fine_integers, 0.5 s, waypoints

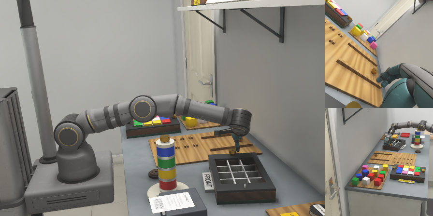R 652 11 990, 11 28 -95, 36 88 30, 57, tips 10 7 105, 18 77 105, 3 77 105. Base. Camera 222 -1111 1493, 13 95 -28, 99 -16 -7
65182,1102,99049,5857,29940,4678,5732,1012,685,10457,1793,7680,10547,300,7674,10493,0,0,0

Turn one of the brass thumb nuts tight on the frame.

62504,716,98957,5851,29934,4696,6466,1345,25,10443,1797,7699,10545,301,7693,10495,-7,-23,-1
